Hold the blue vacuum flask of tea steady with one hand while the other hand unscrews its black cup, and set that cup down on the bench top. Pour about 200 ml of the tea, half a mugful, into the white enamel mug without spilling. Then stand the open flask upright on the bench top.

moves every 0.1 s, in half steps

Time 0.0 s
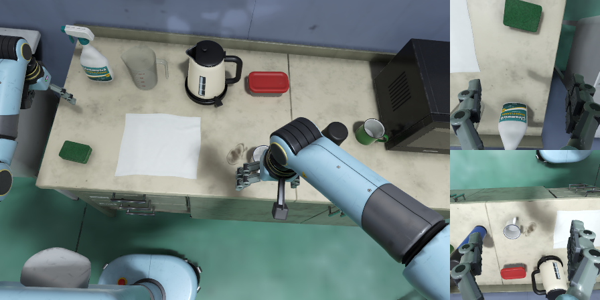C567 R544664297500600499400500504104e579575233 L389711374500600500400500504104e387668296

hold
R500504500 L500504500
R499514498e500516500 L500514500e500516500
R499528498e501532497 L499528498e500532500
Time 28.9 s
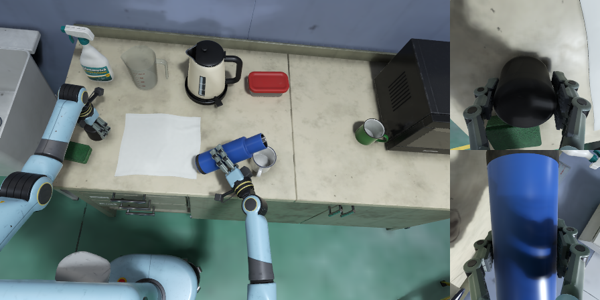C567 R525741347457522587443418493072e550722218 L406762376500600500590500457072e397696297

hold
L499498498500500500529
hold
hold
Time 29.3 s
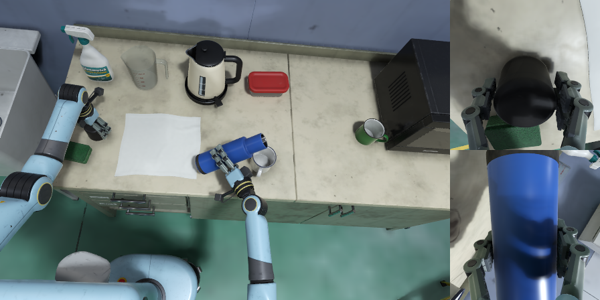C567 R525741347457522587443419493072e551722218 L406762376500600500590500457083e397696297

hold
hold
hold
hold
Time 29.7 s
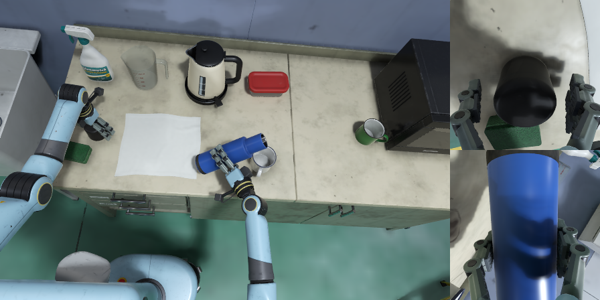C567 R525741347457522587443419493072e550722218 L406762376500600500590500457104e397696297

L500496500
L500490500
L500476500
L500460500
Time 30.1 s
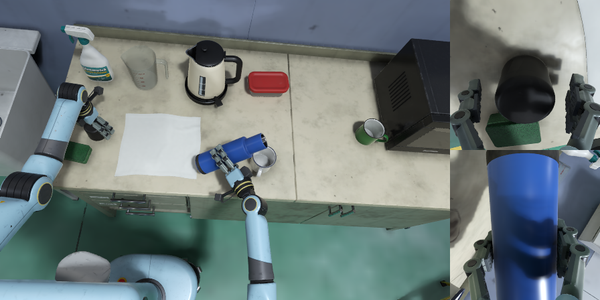C567 R525741347457522587443419493072e550722218 L406760376500600500590500457104e397696297

L500442500
L499426498
L499420498
L499422498
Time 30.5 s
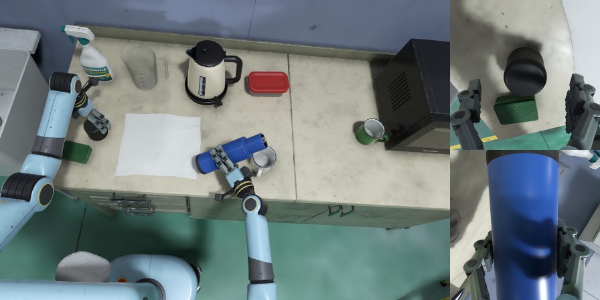C567 R525741347457522587443419492072e550722218 L406746376500600500590500457104e398696297

L499436498
L499452498
L501472497
L501488497
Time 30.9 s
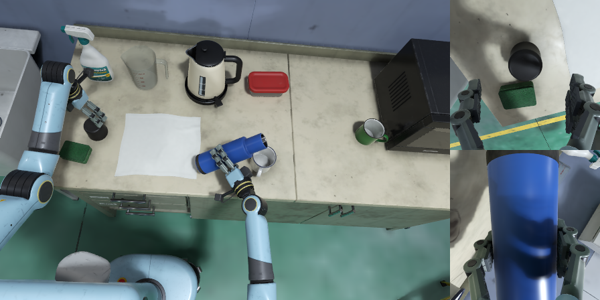C567 R525741347457522587443418493072e550722218 L406735376500600500590500457104e398694298

hold
hold
hold
R498498497501500502500
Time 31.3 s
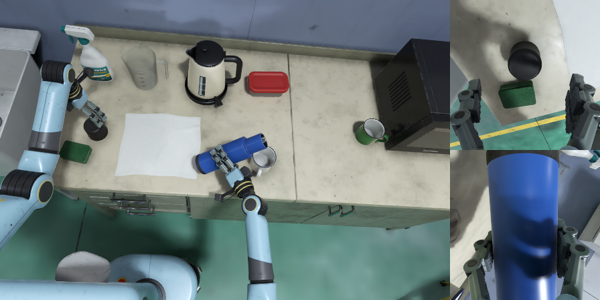C567 R525741347457522587443419493072e550722218 L407735376500600500590500457104e398694298

R488504495500502512500
R477510492501502522500
R477512492499502526500
R485510495497500527500
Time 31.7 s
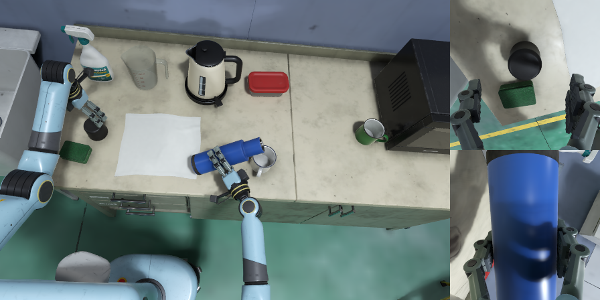C567 R522743346456516588454412493072e546724217 L406735376500600500590500457104e398694298

R489500497497500527500
R492490498496500525500
R495482499496500525500
R496480498497500527500
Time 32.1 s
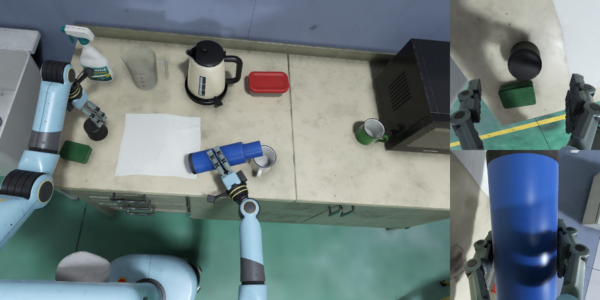C567 R520743346453510588472404496072e544725217 L407735376500600500590500457104e398694298

R499482498497500523500
R499484498498500517500
R499486498498500513500
R499490498499500510500
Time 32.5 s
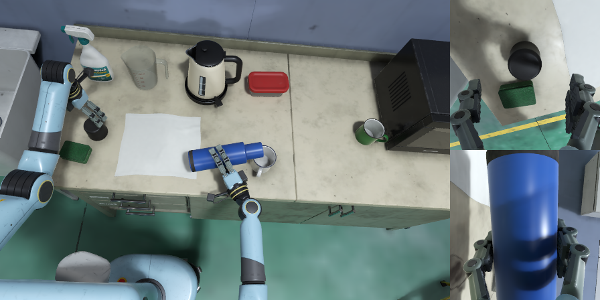C567 R520740346452505588486401498072e545725217 L407735376500600500590500457104e398694298

R499492498500500507500
R499494498
hold
R499496498500500500500
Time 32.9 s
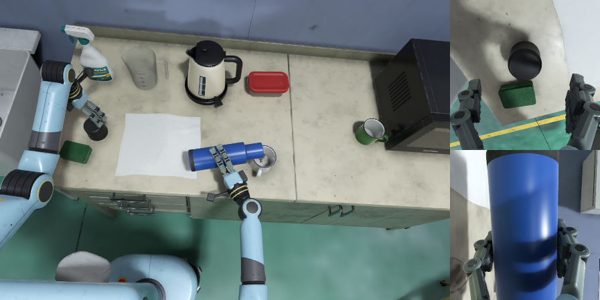C567 R520739346452503588490401498072e545725217 L407735376500600500590500457104e398694298

hold
R500494500501500502500
hold
R499494498499500503500
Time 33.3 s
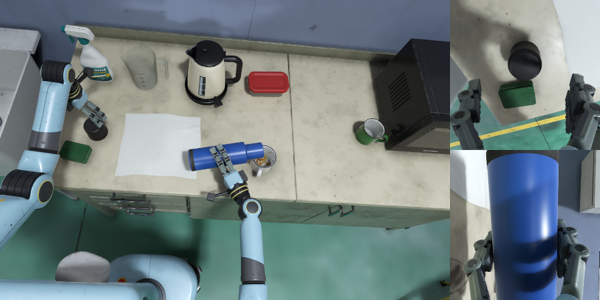C567 R520739346452503588491400498072e545725217 L407735376500600500590500457104e398694298

R501496497
hold
hold
R500496500500500500500
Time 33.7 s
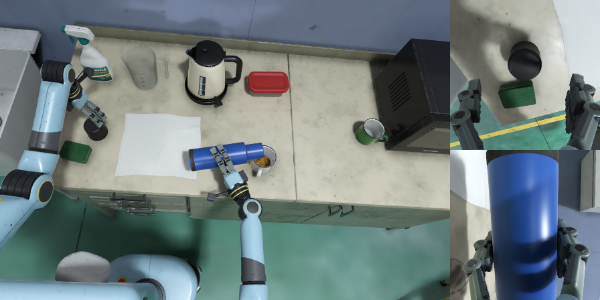C567 R520739346452503588492400498072e545725217 L407735376500600500590500457104e398694298

R499494498501500502500
R499494498499500503500
hold
hold
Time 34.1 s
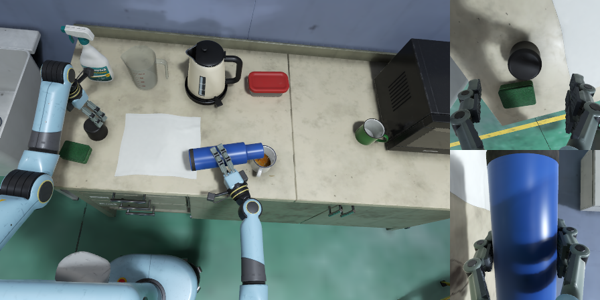C567 R520738346452502588493400499072e545725217 L407735376500600500590500457104e398694298

hold
R500494500501500502500
hold
R499494498
